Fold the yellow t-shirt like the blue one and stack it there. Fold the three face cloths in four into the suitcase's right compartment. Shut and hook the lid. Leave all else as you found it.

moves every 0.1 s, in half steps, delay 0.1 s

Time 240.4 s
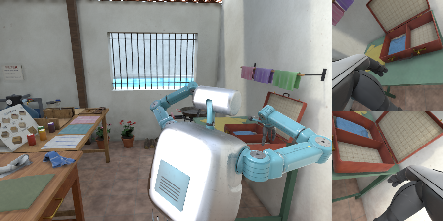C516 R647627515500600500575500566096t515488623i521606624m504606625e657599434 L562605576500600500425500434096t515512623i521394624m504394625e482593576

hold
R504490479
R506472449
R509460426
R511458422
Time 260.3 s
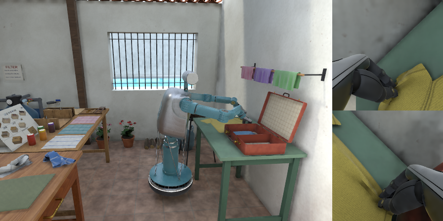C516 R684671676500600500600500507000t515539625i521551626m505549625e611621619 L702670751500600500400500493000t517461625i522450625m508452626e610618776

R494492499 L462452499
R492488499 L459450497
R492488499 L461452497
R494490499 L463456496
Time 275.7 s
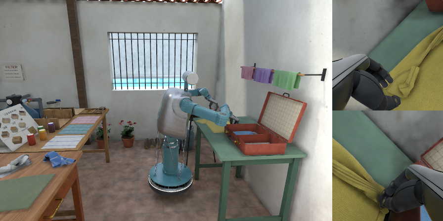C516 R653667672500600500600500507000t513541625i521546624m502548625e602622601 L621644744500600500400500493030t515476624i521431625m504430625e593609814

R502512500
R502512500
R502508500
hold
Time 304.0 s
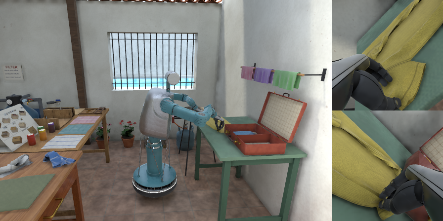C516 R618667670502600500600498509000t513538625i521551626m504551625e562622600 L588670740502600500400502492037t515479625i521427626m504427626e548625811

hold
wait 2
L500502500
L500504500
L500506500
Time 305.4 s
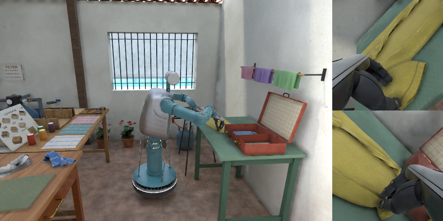C516 R618667670503600500600497509000t513538625i521551626m504551625e562622600 L588670740502600500400502492036t515479624i521428626m504428626e547625811

L506504501t500495500i500506500m500506500
L506506501t500495500i500506500m500506500
L504506501t500495500i500506500m500506500
L504506501t500495500i500506500m500506500
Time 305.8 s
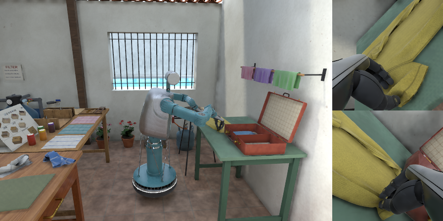C516 R618667670503600500600498509000t513539625i521551626m504551625e562622600 L589670740502600499400502492024t515475625i521436626m504436626e548625811

L504506501t500495500i500506500m500506500
L504506501t500494500i500507500m500506500
L504506501t500494500i500507500m500506500
L504506501t500494499i500507499m500506499
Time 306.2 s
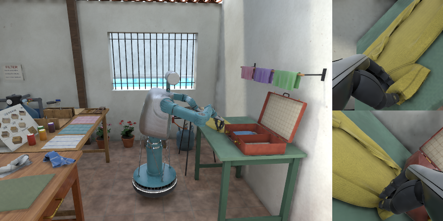C516 R618666670503600500600497509000t513539625i521551626m504551625e562622600 L589670740502600499400502492012t515470625i521443626m504443626e548625811

L504506501t500494499i500508498m500506499
L504506501t500494500m500506500
L504504501t500497500m500505500
L504506501t501495499m500502499
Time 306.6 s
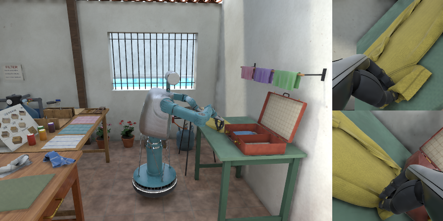C516 R618666670503600500600497509000t513539625i521551626m504551625e562622600 L590670740502600499400502492001t515466625i521450625m504449626e548625811

Lt502483494i499511496m500505497
Lt503473489i498517492m501508495
Lt504470487i497519491m501510495
Li497519491
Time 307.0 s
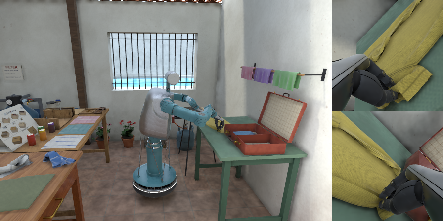C516 R618666670503600500600497509000t513539625i521551626m504551625e562622600 L591670740502600499400502492000t514465625i521451625m504451625e548625811

hold
L500506500
Lt504470487
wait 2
L506496501
L512492503500500502500
L516488502500500502500
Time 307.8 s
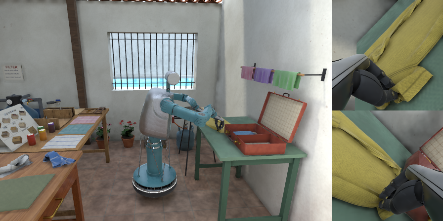C516 R618667670502600500600498509000t513539625i521551626m504551625e562622600 L592670740502600500400502492000t514465625i521452625m504452625e548625810

L514484500500500502500
L514482500500498502500
L514484500500498502500
L508490501500500502500
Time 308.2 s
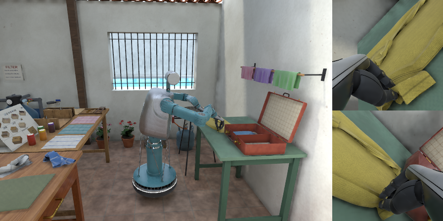C516 R618666670503600500600497509000t513538625i521551626m504551625e562622600 L595667741500600500400500491000t514465625i521452625m504452625e549623810

hold
L500500500
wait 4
L498502500
hold
hold
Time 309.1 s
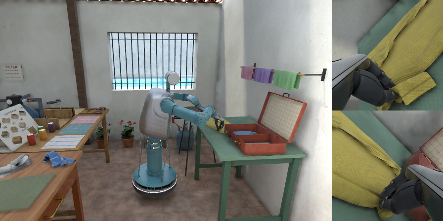C516 R618666670502600500600498509000t513538625i521551626m504551625e562622600 L595666741499600500400499492000t514465625i521452625m504452625e550622809

hold
R504492500500502504500 L514472502
R508482499501502506500 L527446507502500498500
R510482501 L533442506
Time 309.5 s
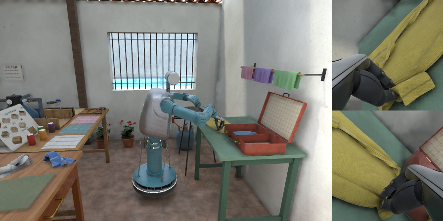C516 R619665670501600500600499508000t513538625i521551626m504551625e562622601 L597662741500600500400500492000t514465625i521452625m504452625e550621809

R508490501 L533454504
R508492501 L533460504
R508492501 L533464504e509476493
R508494501 L533468504e509476493
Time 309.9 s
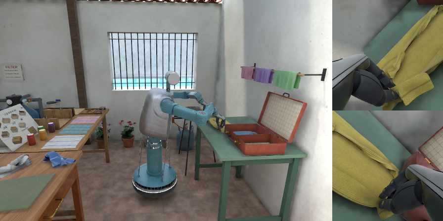C516 R621663670500600500600500508000t513538625i521551626m504551625e563620602 L604652742500600501400500492000t514465625i521452625m504452625e552616808

R508496501 L533472504
R510498501 L533478504
R508498501 L533482504
R508500501 L533488504
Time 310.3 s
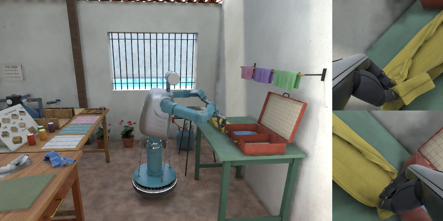C516 R623662670500600500600500508000t513538625i521551626m504551625e564620602 L611647743500600501400500492000t514465625i521452625m504452625e554612806

R508502501 L533492504
R508502501 L533498504
R508504501 L533502504
R508504501 L533508504
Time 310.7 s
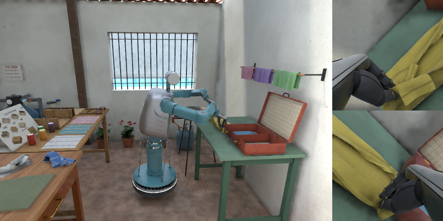C516 R624662670500600500600500508000t513538625i521551626m504551625e564620603 L618646743500600501400500492000t514465625i521452625m504452625e556612803

R508506501 L533512504
R508508501 L533518504
R508508501 L533522504
R508508501 L533528506
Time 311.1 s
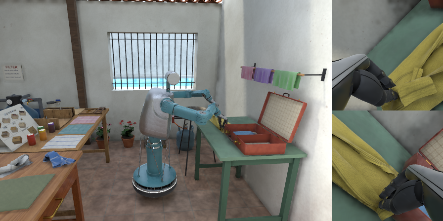C516 R626664670500600500600500508000t513538625i521551626m504551625e564620604 L625649744500600501400500492000t514465625i521452625m504452625e558613801

R508508501 L533532504
R508510501 L533534504
R510512499 L533538504
R510512499 L533542504e506510485
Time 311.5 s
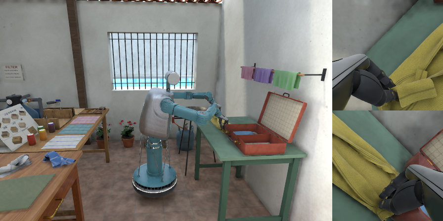C516 R628666670500600500600500508000t513538625i521551626m504551625e565621605 L632655745500600501400500492000t514465625i521452625m504452625e559616798

R508512501 L533542504
R508512501 L533542506
R506512501 L531542504
R504508501 L519526504
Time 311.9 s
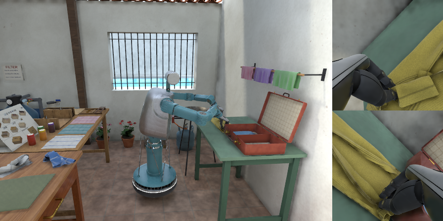C516 R630668670500600500600500508000t513538625i521551626m504551625e565622606 L639665746500600501400500492000t514465625i521452625m504452625e561619794

hold
L500500500
hold
hold
R502500500498500500500t504521491i499489494m501497497 L502500502498500500500t503478492i499511495m501502497
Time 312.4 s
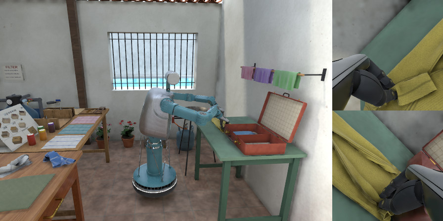C516 R630669671500600500600500508000t513539625i521551626m504551625e565622607 L641667746500600501400500492000t514465625i521452625m504452625e561620792

R506500499t502503497i500504499m500507499 L506500501t502495497i500495500m500490500
R508502501t502490500i500513501m500511500 L506502501t501507499i499485501m500484500
R506500501t501487500i499514500m500513501 L506500499t500510500i499484501m500488500
R504500500t501487501i499512500 L506500499t500511501i499486499m500490500
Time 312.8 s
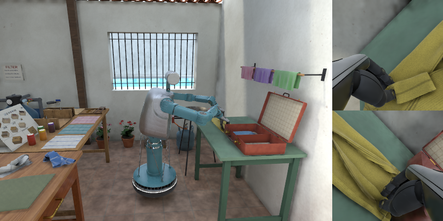C516 R631669670500600500600500508004t515538623i521557625m504558624e566622607 L642667746500600500400500492005t515464623i522445626m504443625e561620792

R506500499t500495500i500504499 L506500499t500504501i500494499m500495500
R506500499m500501500 L506500499i500499499m500498500
R506498501 L506498501i500501500
R506488501 L506486501
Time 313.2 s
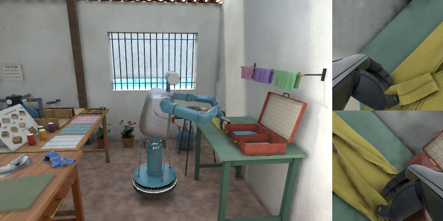C516 R632669670500600500600500508025t515527624i521567625m504567626e566622608 L643667746500600500400500492025t515473625i521433625m504433625e562620791

R504476501 L504476500
R504470500 L504470500
R504468501 L504468501
R500456504e506474501 L503456506
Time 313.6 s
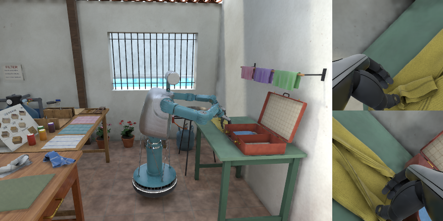C516 R633665670500600500600500508025t515527624i521567625m504567625e566621608 L644663746500600500400500492024t515473625i521434625m504434625e562618790

R495442507e506466501 L501442510
R493432507 L499432512
R493432509 L497432512
R493434509 L499434512500502502500
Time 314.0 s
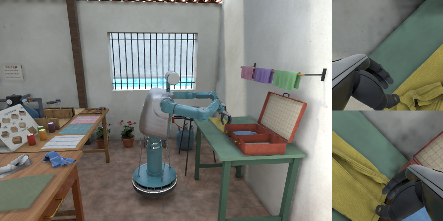C516 R633653672500600500600500508025t515527624i521567625m504567625e568615609 L644651748500600500400500492024t515473625i521434625m504434625e563613791

R493438507 L501438510e502462500
R494460503 L499462506
hold
L500500500
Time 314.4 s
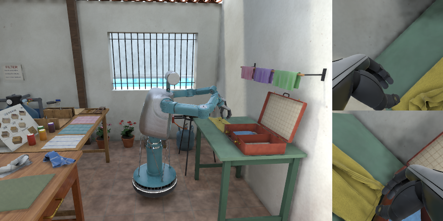C516 R631641673500600500600500508025t515527624i521567625m504567625e569609610 L644639750500600500400500492024t515473625i521434625m504434625e563607792

hold
R500500500
hold
hold
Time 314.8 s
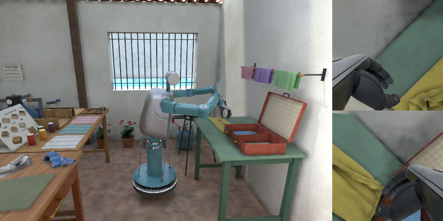C516 R631641673500600500600500508025t515527624i521567625m504567625e569609610 L644639750500600500400500492024t515473625i521434625m504434625e563607792

R498500500500498500500 B501501499
L496500499500498500500 B502502499
R498500498 L494500499 B502503498
R496500499 L492502499 B503503498
R492500497 L490500499 B504504497
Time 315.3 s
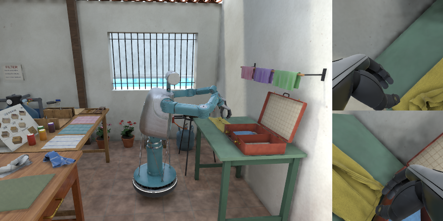C516 R631641673500600500600500508025t515527624i521567625m504567625e569609610 L644639750500600500400500492024t515473625i521434625m504434625e564607792

R491502495500498500500 L488500499500498500500 B505505496
R491502495 L486500498 B506506496
R490500497500498500500 L485500496500498500500 B506507496
R490500497500498500500 L483502496500498500500 B507508495
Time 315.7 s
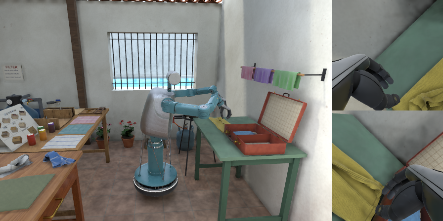C516 R631641673500600500600500508025t515527624i521567625m504567625e569609610 L644639750500600500400500492024t515473625i521434625m504434625e566607795

R487500496500498500500 L481500496500498500500 B508508494
R487500494500498500500 L481500496500498500500 B508509493
R487500494500496500500 L479500496500496500500 B508509493
R485498496 L475500497 B509510493
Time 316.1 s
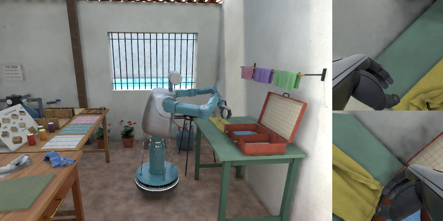C516 R631642673500600500600500508025t515527624i521567625m504567625e569610610 L645639749500600500400500492024t515473625i521434625m504434625e570607799

R483500496500496502500 L475500495500498500500 B510510493
R483502494 L475500495500496502500 B510511492
R483500494500496500500 L475500493 B511511492
R483498492e490494485 L473500493500498500500 B511512492
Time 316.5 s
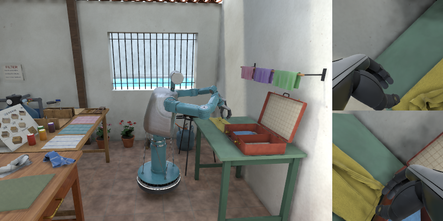C516 R631642673500600500600500508025t515527624i521567625m504567625e570610609 L644639749500600500400500492024t515473625i521434625m504434625e575608804

R483500492500496500500e490494485 L473502495500496500500 B511512492
R481500494e490496485 L473500495 B511512492
R481500492500496500500 L473500495500496502500 B511512491
R483500492 L473500493 B511512491
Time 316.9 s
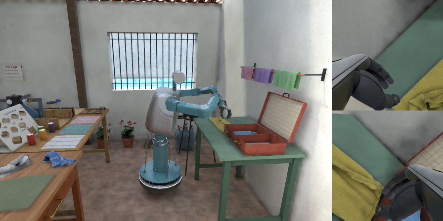C516 R631641673500600500600500508025t515527624i521567625m504567625e570610609 L645639749500600500400500492024t515473625i521434625m504434625e581608808

R481500492500496502500 L471500493500496500500 B512512491
R481500494 L471500493500496500500 B512512492
R483500494500496500500 L473500495500496500500 B511512492
R483500492 L473500495 B511512492
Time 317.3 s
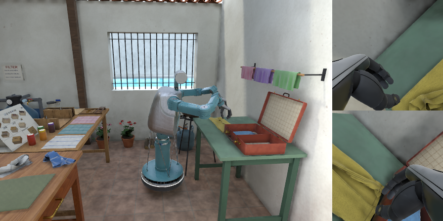C516 R632641673500600500600500508025t515527624i521567625m504567625e570610609 L645639749500600500400500492024t515473625i521434625m504434625e589608812

R481500492500496500500 L473500495500496500500e499494504 B511512492
R483502494 L475500495 B511511492
R483500494500496500500 L475500495500496502500 B510511492
R483500494 L475498493 B509511492
